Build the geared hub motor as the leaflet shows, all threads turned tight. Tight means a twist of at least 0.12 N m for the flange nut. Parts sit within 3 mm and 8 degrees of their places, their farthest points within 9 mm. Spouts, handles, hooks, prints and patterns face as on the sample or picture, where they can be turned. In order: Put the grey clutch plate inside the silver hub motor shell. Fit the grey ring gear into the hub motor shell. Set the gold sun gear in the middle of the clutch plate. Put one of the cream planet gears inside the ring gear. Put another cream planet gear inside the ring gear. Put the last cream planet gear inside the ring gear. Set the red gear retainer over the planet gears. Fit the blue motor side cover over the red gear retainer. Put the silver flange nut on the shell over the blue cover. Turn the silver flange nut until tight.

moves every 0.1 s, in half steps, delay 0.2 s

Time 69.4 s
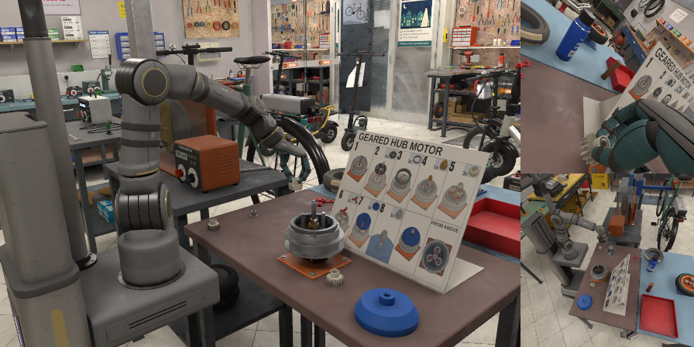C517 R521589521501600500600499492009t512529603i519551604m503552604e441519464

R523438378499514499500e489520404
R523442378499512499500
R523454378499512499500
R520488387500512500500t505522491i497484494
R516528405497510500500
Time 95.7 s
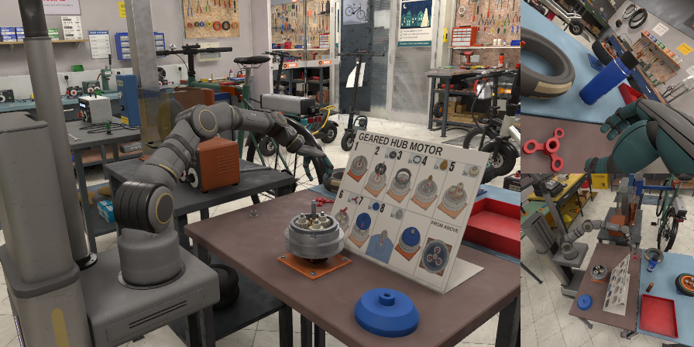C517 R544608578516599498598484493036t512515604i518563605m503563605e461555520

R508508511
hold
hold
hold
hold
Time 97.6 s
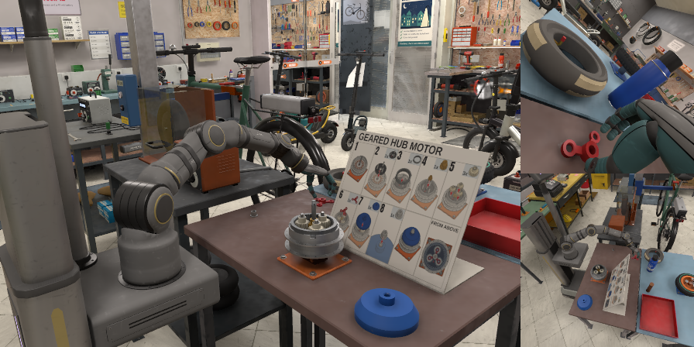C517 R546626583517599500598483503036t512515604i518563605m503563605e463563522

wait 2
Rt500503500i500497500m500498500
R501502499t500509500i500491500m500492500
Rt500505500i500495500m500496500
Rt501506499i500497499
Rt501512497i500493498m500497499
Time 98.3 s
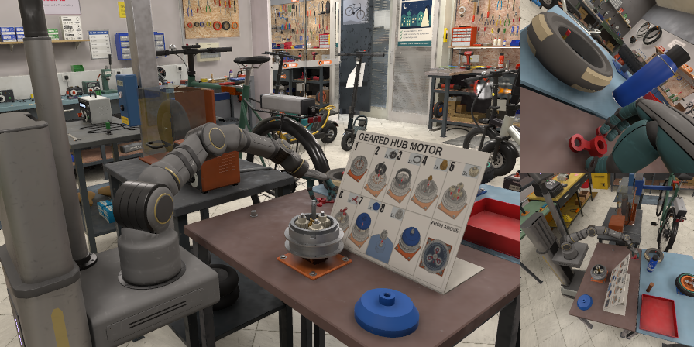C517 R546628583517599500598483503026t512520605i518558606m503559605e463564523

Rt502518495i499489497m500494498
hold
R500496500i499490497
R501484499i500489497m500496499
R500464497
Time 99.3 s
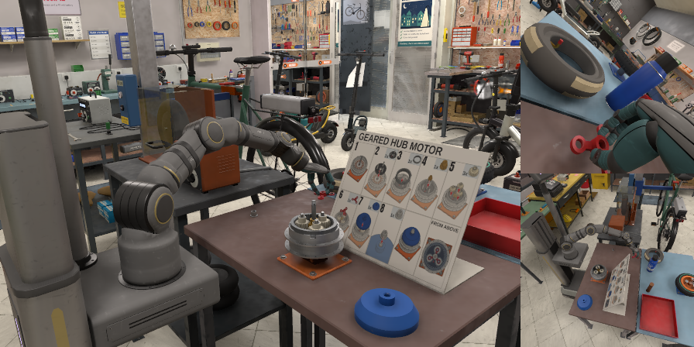C517 R546617581517599502598483505015t513526604i518554605m503554604e460553519

R479408402500484503500
R480410401500484503500
R482410400500484503500
R482410402500484503500
R480410401499484501500
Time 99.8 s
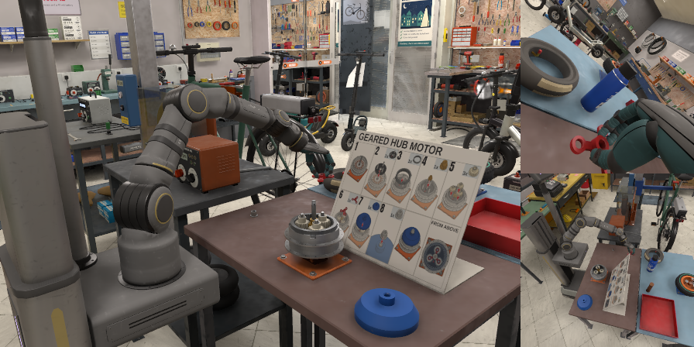C517 R542596560516599504597484517015t513527604i518555605m503554604e453532501

R482412400499484501500
R482414400497482503500
R482424394499482504500
R479436388499480504500
R478458378500480503500
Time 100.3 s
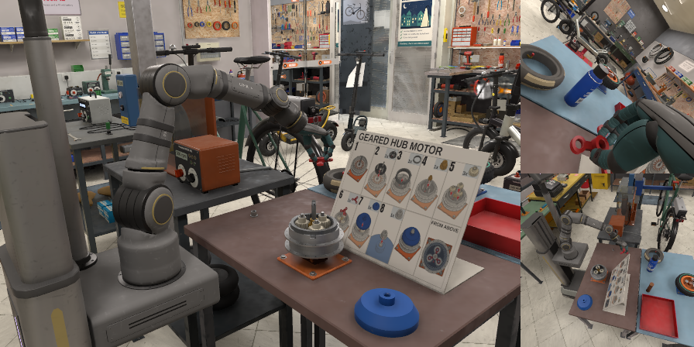C517 R538579541515599505595485528015t513527604i518555605m503554604e446521480

R476480374499478501500
R476506371497478503500
R476526374497478503500
R476540377497478503500
R476546380499478501500
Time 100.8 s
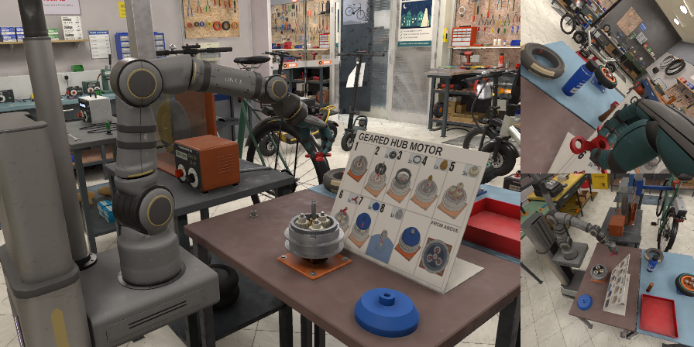C517 R533574513512599506589486543015t513527604i518555605m503554604e435519463

R478546384499480501500
R479544391497482503500e483516432
R483536412497484503500e489516443
R489528438497488503500
R494516466
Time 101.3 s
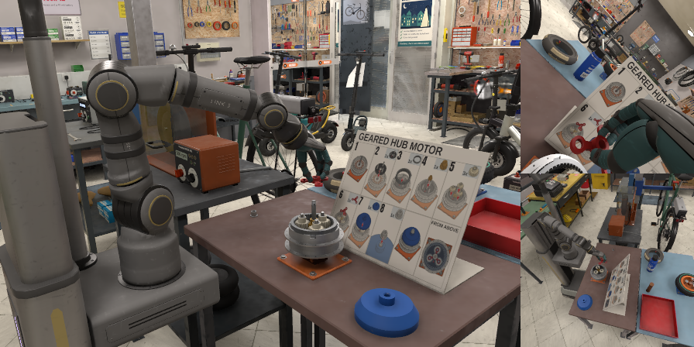C517 R528582491510599507583487554015t513527604i518555605m503554604e430522448

hold
R501502496
hold
hold
hold
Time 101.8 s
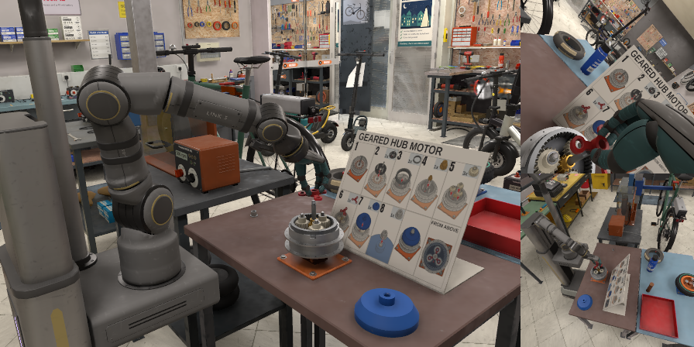C517 R527585485509599507581489558015t513527604i518555605m503554604e430523446

hold
Rt502515495i500488496m501497500
hold
R503500503
hold
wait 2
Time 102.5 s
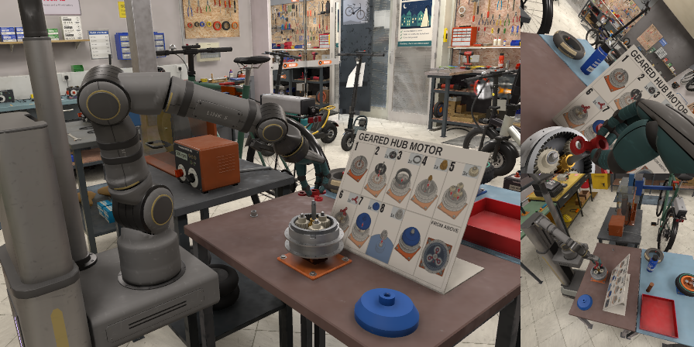C517 R527585485509599507581489558015t512527604i519554605m504555605e430522446

hold
R500502500500508497500
R499506499501516496500
R497510500500522494500
R497514500500520494500
R499518501499514496500
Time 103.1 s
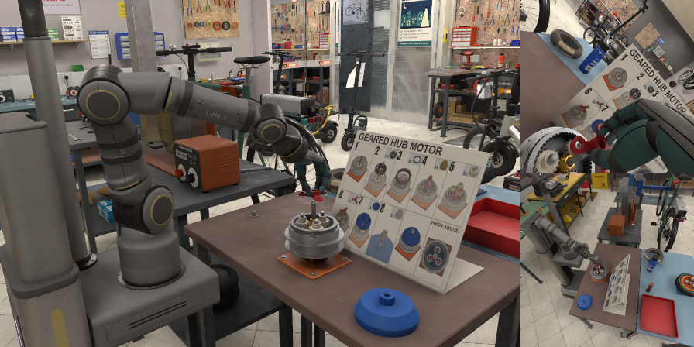C517 R527586485511599507584487553015t512527604i519554605m504555605e428522447

R500522500499508499500
R500528500
R500536500t503515495i498488496m500496498
R501542501
R501544501
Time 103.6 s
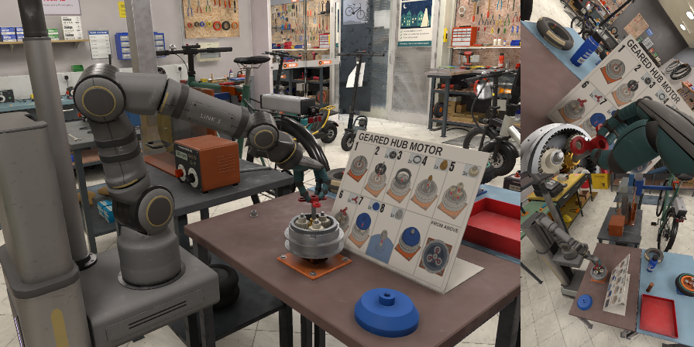C517 R527590485514599505588486546015t512527604i519554605m504555605e428522449

R501540501
R500534500
R500526500
R500524500
hold
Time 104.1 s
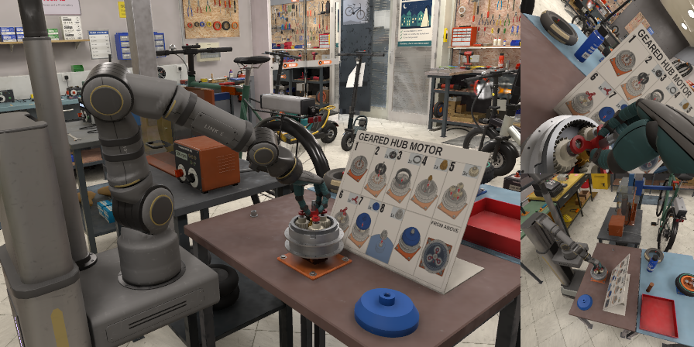C517 R527598485513599505587486546015t513526604i517554605m503554605e431521449

R500512500
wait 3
R500510500t502508498i500494499m500498500
R501506501t501500500i500499500m500499500
R501492501t500499500i500501500m500501500
R501474501t500498500i500502500m500502500
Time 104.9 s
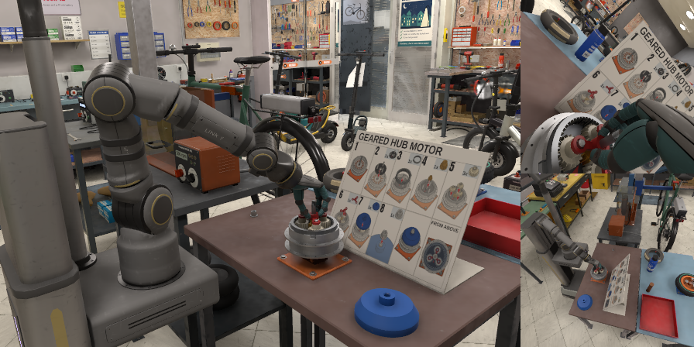C517 R527600485514599505587485546016t513526604i518554605m503554605e432522449

R503442500t500498500i500502500m500503500
R507414496t500498500i500503500m500503500
R524400484t500491500i500509500m500508500
R547404470500500503500t500490500i500507500m500508500
R574432455500502506500i500505500
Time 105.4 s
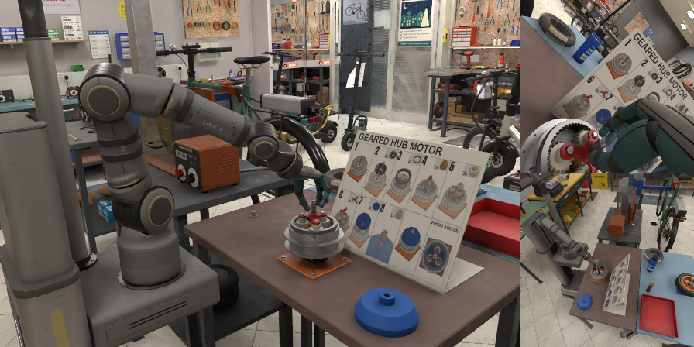C517 R527590484514599505587486546023t512523604i518558605m503558605e428522450

R591466441500502508500i500502500
R585498432497502508500
R569510428e594498646
R554518424496500501500e596514650
R544532411497502503500
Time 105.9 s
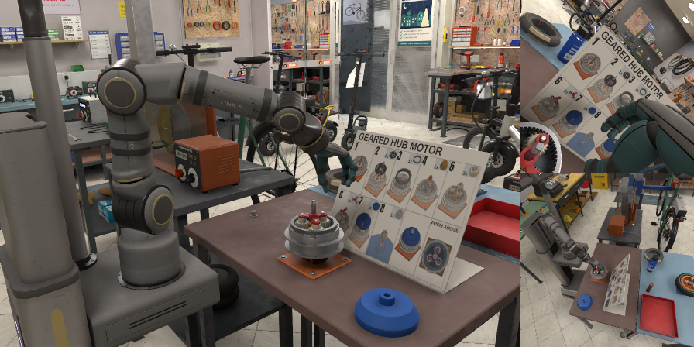C517 R542580474508600504588491546039t512514604i518565605m503565605e442519464

R538552400499502504500
R529562390500502506500
R524564388499502504500
R521564388497502506500
R520564390497502506500
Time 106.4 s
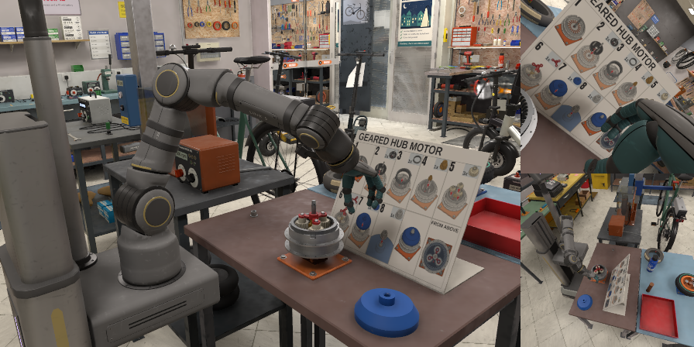C517 R550588454505600502589494546039t512513604i518565605m503565605e463526478

R519562394497502506500
R516554405497502506500
R513542425e554544466
R509528449
R504516473499500501500
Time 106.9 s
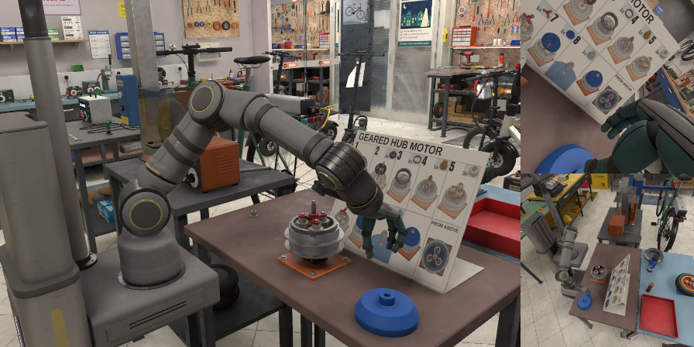C517 R554601432501600501589499545039t512513604i518565605m503565605e479537470

hold
hold
hold
hold
R500516500t500499500i500502500m500501500
R500534500t500498500m500502500
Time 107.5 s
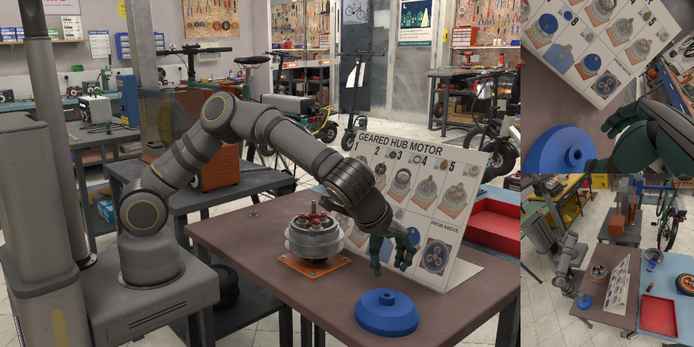C517 R555604427500600500589500545039t512513604i518565605m503565605e482539469

R500560500
R499574501
R499570501
R499554501
R500530500
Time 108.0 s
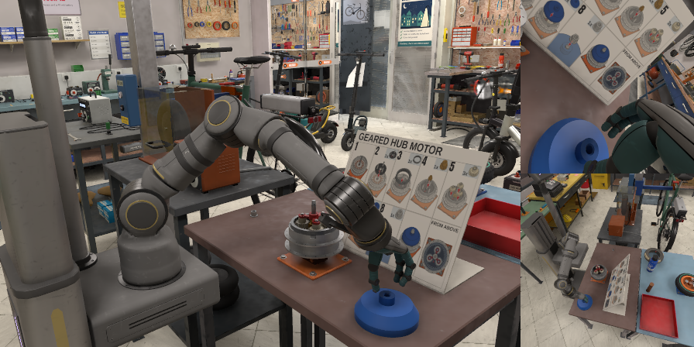C517 R555616427500600500589500545042t512512604i518567605m503567605e484542468

hold
hold
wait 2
R500500503t500506500i500495500m500495500
R500502503t500512500i500489500m500489500
Rt500503500i500496500m500497500
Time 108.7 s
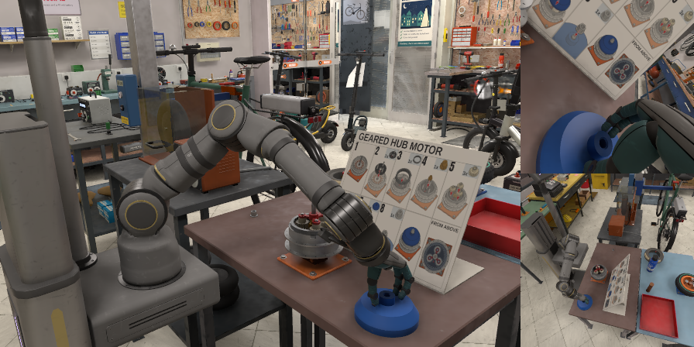C517 R555619427500600500589500545042t512512604i518567605m503567605e485543468

Rt501509498i500495499m500498499
Rt501500500i500498500m500498500
Rt500502500i500497500m500496500
Rt500497501i500502501m500496501
Rt500502500i500498500m501500500
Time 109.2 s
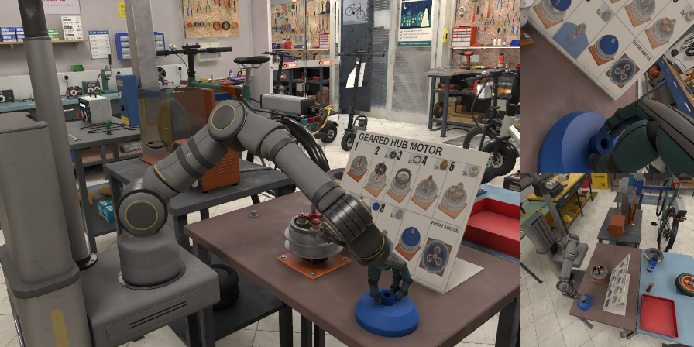C517 R555620427500600500589500545026t513520604i518559605m503559605e485543468

Rt501516496i500490497m500496498
R500498500t503528490i499482494m500492497
R501484501t503531487i499480492m500490496
R500464503
R491440520500490500500t503530487i499478492m501488496
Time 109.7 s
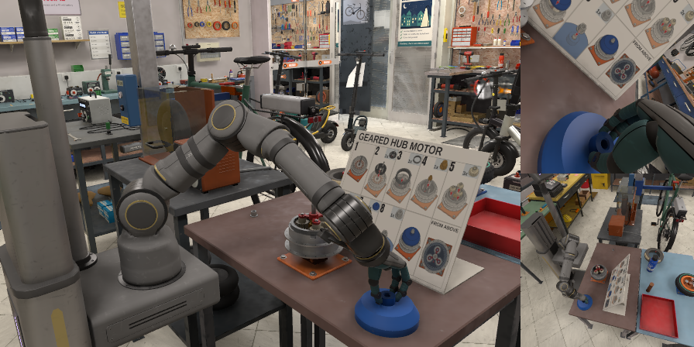C517 R555620427500600500589500545021t513523604i518557605m503557605e485543468

R482422541500478500500e469466520
R472414562500464500500t503527489i500480493m501489496
R466412576500456500500t503525490i501482494m500491497
R463414582500452500500t502522492i500485495m500492497
R460414585501452501500t502519494i499487496m500493498
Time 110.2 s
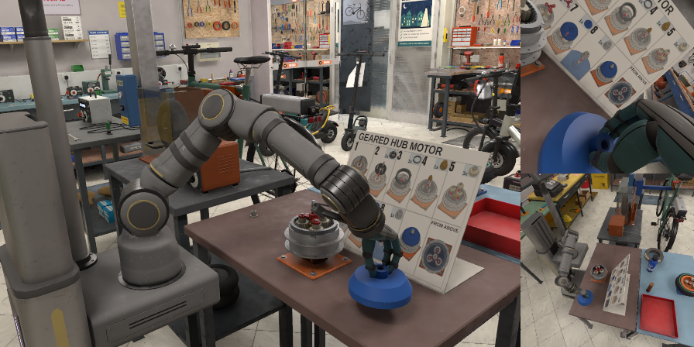C517 R551605436500600500581500559021t513523604i518556605m503557605e478536471

R460414585501452501500t502517495i499489497m501494498
R460414585501452501500t501515495i500490497
R460414585500452500500t501514496m501495498
R460414585500452500500i499491497e456476510
R462416586501450501500t502515496i499490497e460480508
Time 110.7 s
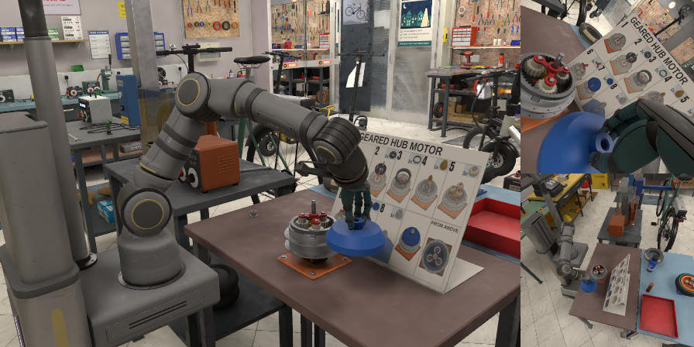C517 R542587453500600500556500583022t512522604i518556605m504557605e466528474

R463420585501450501500t502518495i499489497m500494498e466484506
R463440585501452501500t502521494i499488497m500493498e469486503
R462460583500452500500t502522493i499487496e473490504
R462492583501452501500t502521493
R464514581501454501500t502519494
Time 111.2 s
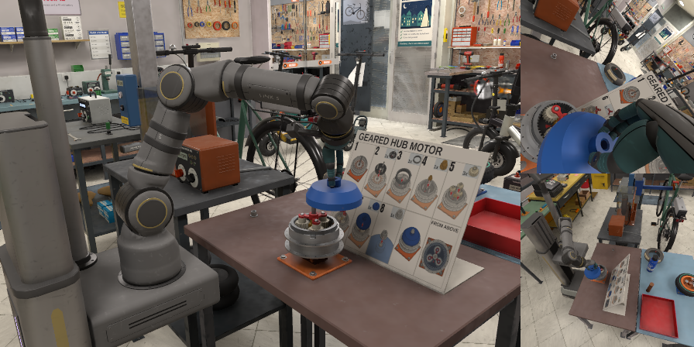C517 R534573471500600500524500597022t513523604i518557605m504557605e459524475

R470530566501462501500t502517494i499488496
R477532551500472500500t502516495i499489497m500493498
R486520528500484500500t502515495m500494498
R494510514i500490497
Rt501515496
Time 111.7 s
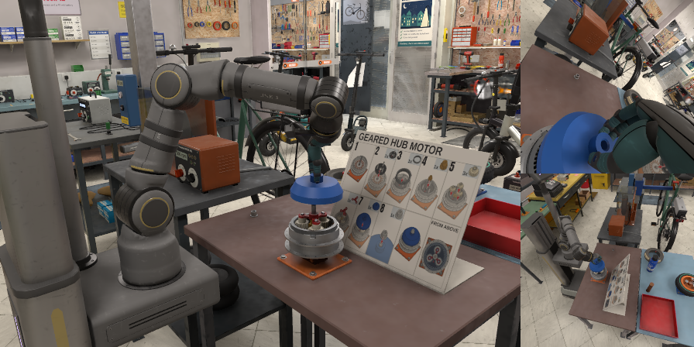C517 R528577484500600500498500600022t513522604i517556605m503557605e456523476

hold
Rt501516495
R500500500
R500512500501500499500
R497526500t502518495i499489497
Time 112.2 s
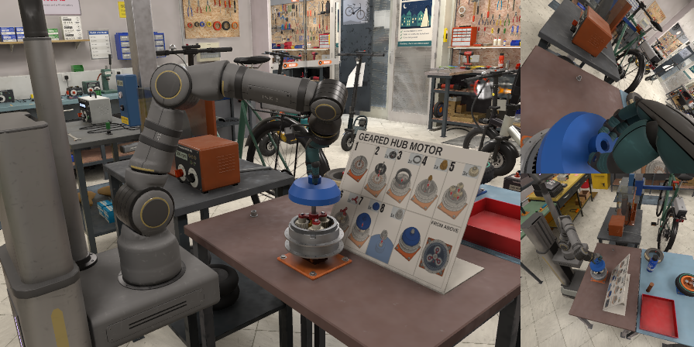C517 R528578485499600500498500600022t513522604i518556605m503557605e456523476

R497542500501500496500
R497548500501500496500
R497544500501500496500
R499534501
R500526500t501516495i500489497
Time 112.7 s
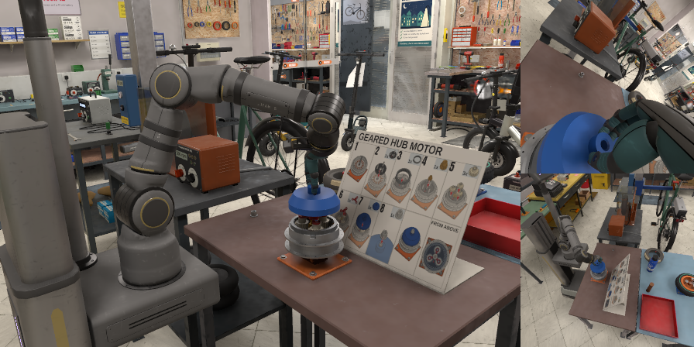C517 R527586485502600501498499600022t513522604i518556605m503557605e456523476

R500526500
R500528500
R500532500t501515496i499490497
R500538500
R500540500t502517495i499489497
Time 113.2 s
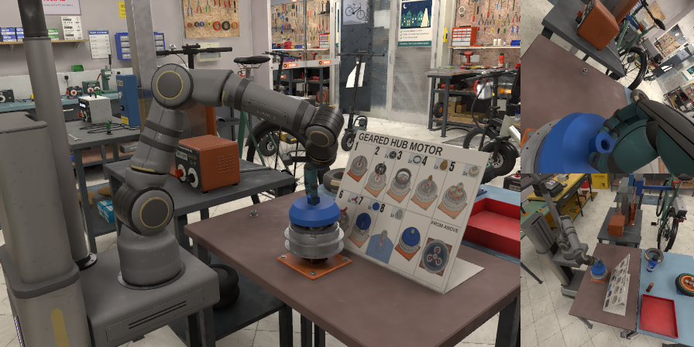C517 R527591485503600501498499600022t512522604i518556605m503557605e457524477

R500540500t502518494
R500538500t503519494i499489496m500493498
R500528500
Rt503519494i499487496
Rt503522492i499485495m501492497
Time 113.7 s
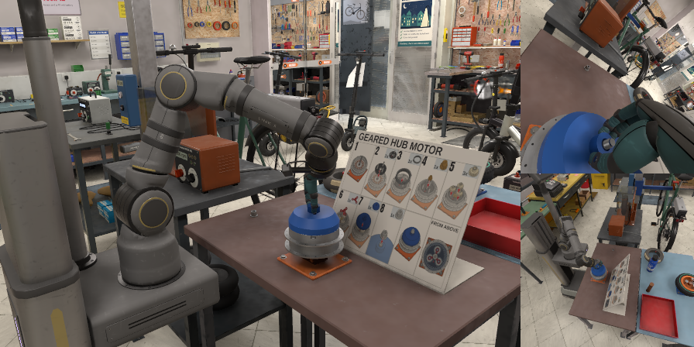C517 R527596485503600501498499600022t512523604i518557605m503557605e458524478

Rt504525491i499483495m501491497
Rt504526490i500483494
Rt503520494i500487496m501493498
R503520500t500507498i500495499m500498499
R501512501t499499500i499500500m500501500
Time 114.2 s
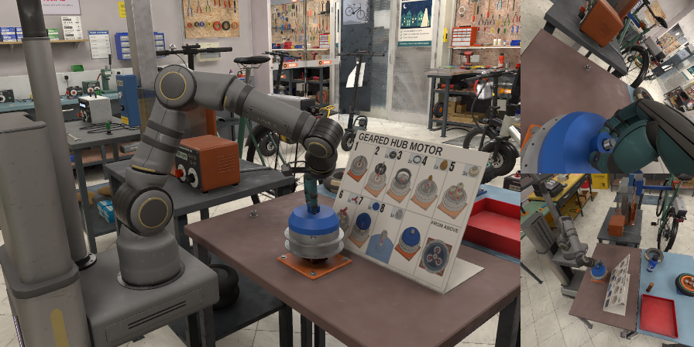C517 R527596485503600501498499600021t513523603i518556605m503557605e458524478

R501498501t499498500i499502500
R500480503500498500500t500498500i499503500m500502500
R496456513500496500500t500498500i500503500m500503500
R489440528500492500500t500495500i500506500m500506500
R473454558500484500500t500494501
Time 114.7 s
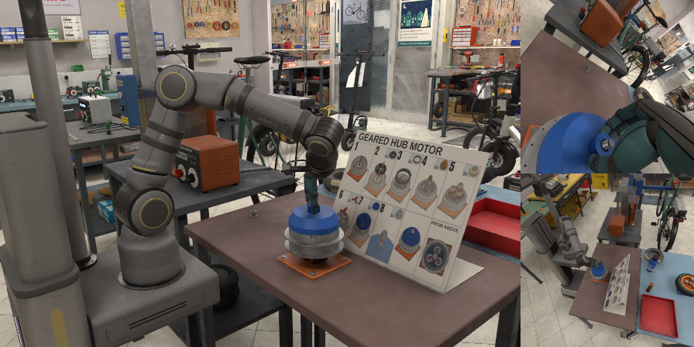C517 R527593485502600501497499600028t512519604i517559604m503560605e457524477

R462482586500478500500t501495501i500504501
R450512606500472503500
R446532616500470503500e482496518
R446542619500468503500
R445544620500468500500
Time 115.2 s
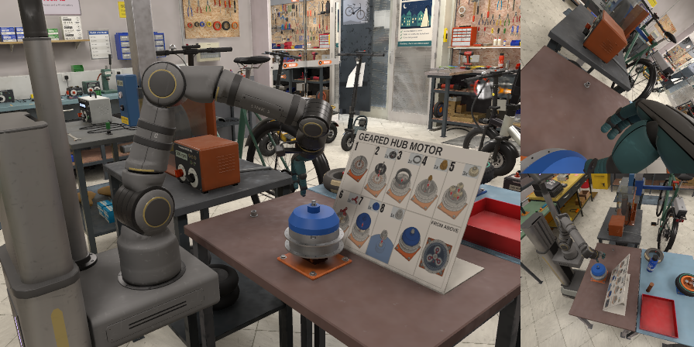C517 R519590502501600501482499598039t513513604i517565605m503565605e451522476

R445544620500468500500
R443544619500468500500
R445544617500468503500
R446544619500468503500
R446544619501468501500
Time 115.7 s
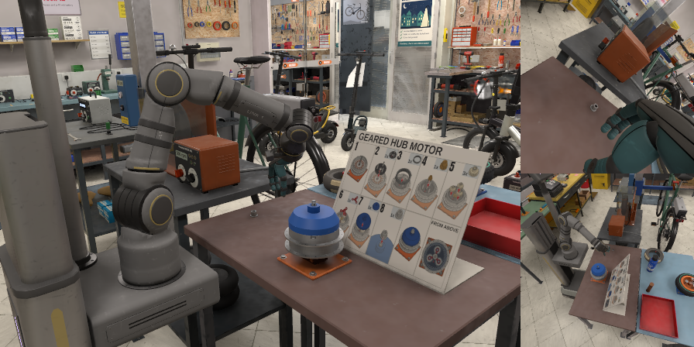C517 R507599528501600500459500591039t513513604i517565606m503565605e451523484

R446546619500468500500
R446542616500468500500e507532566
R449540607500472500500
R459532586500476500500
R472524562501484501500
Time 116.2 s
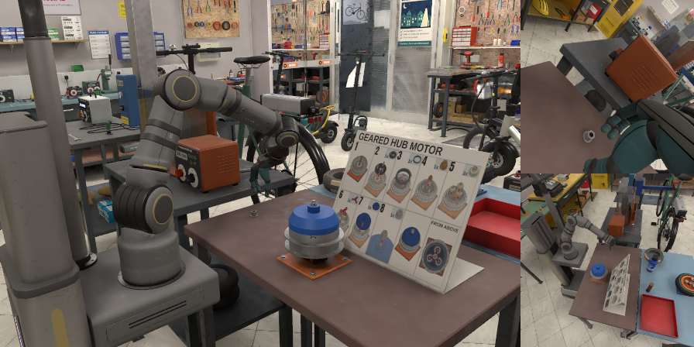C517 R495608552500600500439500579039t513513604i517565606m503565605e453529497

R484512535501490501500
hold
hold
hold
hold
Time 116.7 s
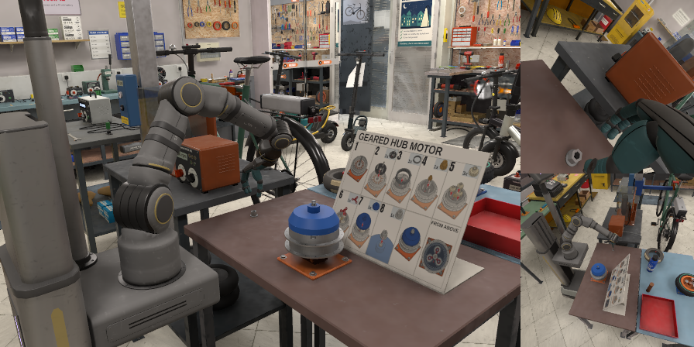C517 R491612561499600500433499574039t513513604i517565606m503565605e454532502

hold
hold
R503500497
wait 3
R501516499t500503500i501497500m500498500
R500536500500500497500t500505500m500499500
R500562500t501516497i500490498m500495499
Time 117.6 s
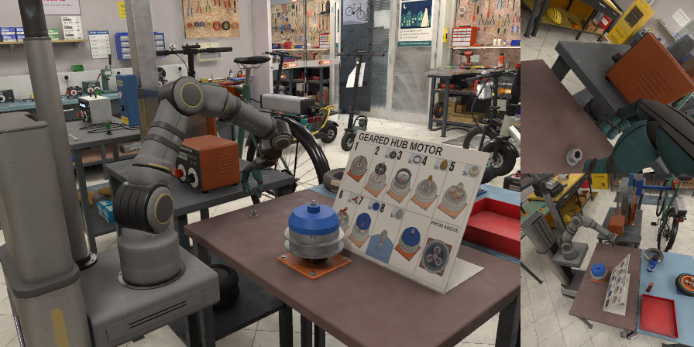C517 R491612560499600500433499574039t513513604i517564606m503565605e454532502

R499576501t500501500i500498500m500499500
R499572499t501511497i500492498m500495499
R500556500t499495501i500503501m500499501
R501530499
R501514499
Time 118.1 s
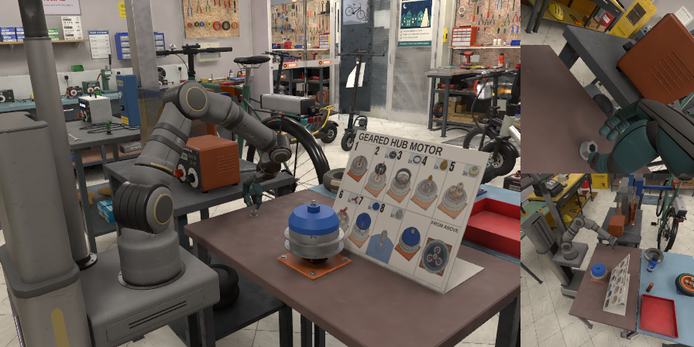C517 R491625561500600500433500574021t513524603i518556604m503560604e457536506

hold
hold
hold
Rt500506500i500493500m500494500
R500500500t500511500i500488500m500489500
Rt501505499i500496499m500498499
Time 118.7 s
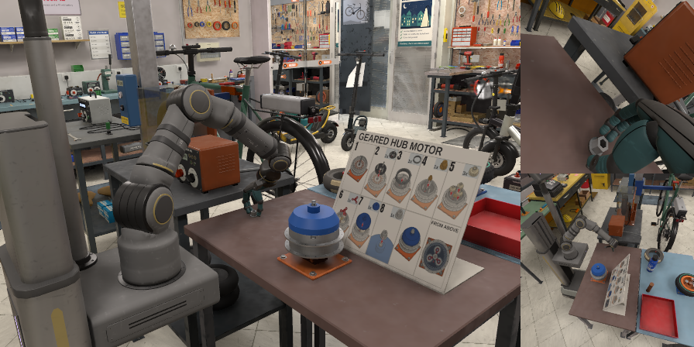C517 R491628561501600500433500574027t512519604i518559606m503559606e457537506

Rt501500500i500497499m500498499
Rt500498500i500498500m500496500
Rt500507499i500493499m500496500
Rt501516495i499488496m500494498
Rt502521492i499486494m501494497
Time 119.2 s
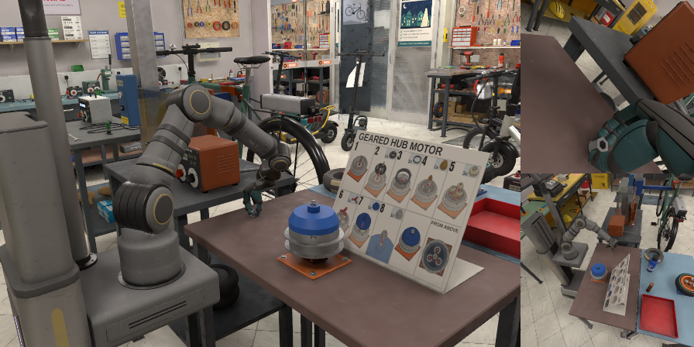C517 R491628561501600500433500574014t513524604i518551605m503551605e457537506

Rt503519493
Ri499485494
hold
Rt503515495i500487495m500497499
Rt503512496i500489496m500498499
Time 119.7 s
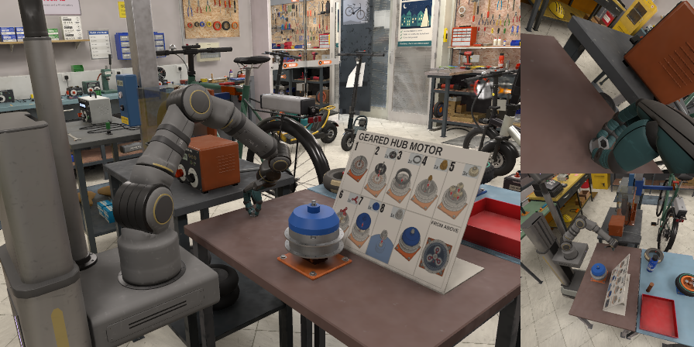C517 R491628561501600500433500574009t512528604i517551605m504549604e457537506

hold
R501490499
R501474499
R506450489500502500500
R511426475e480470472
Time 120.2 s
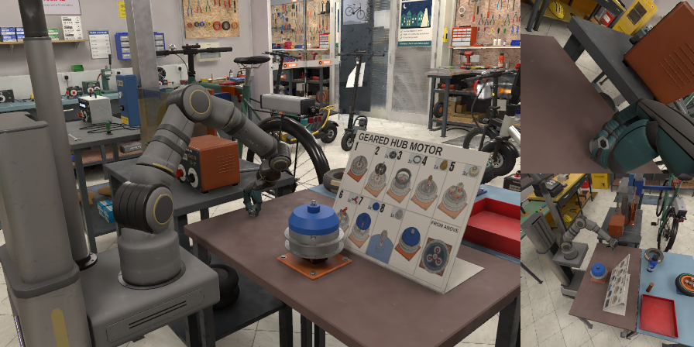C517 R491626561501600500433500574010t512527604i518551605m504549604e457536506

R524416448500506500500
R538418422501508501500
R550428400501510501500t504513496i500488496m500497499
R555434388500510503500t504515495i499487495
R555436386500510503500t504518494i499485495m500496499
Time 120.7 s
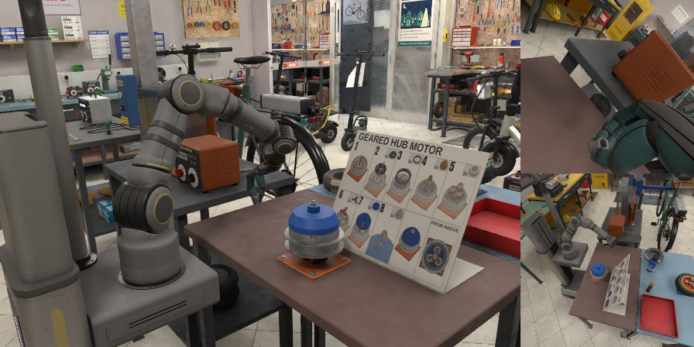C517 R497609547500600501437500578010t513527604i518551605m504549604e454529497

R555436383499512501500t504519493i499485494
R555436383500512500500m500496498
R555436386500512500500i499484493
R555438386501512501500
R555438386500512503500e516500482
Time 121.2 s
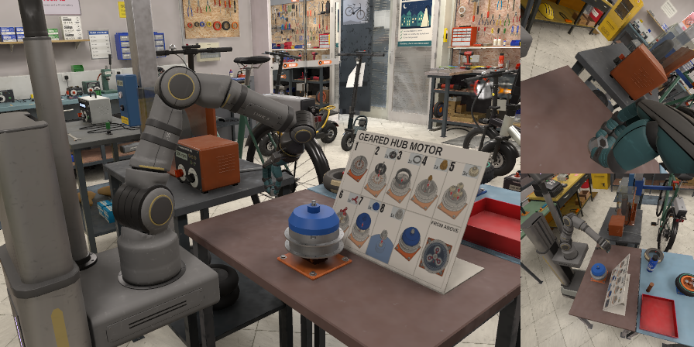C517 R508597525500600501443499582009t513528604i519550605m504548604e454525486

R557442384500512503500
R558450383499512501500
R560466381500512500500
R557482381501512501500
R551496395501510501500
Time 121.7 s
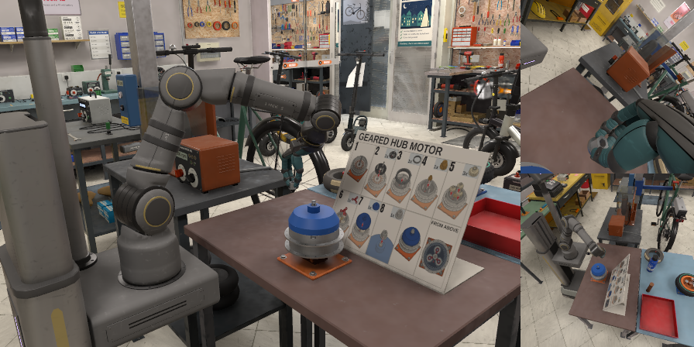C517 R520586501499600502451498587008t513528604i520550605m504548604e459526482

R540504418
R527506448500504500500m500498500
R513504473
hold
hold
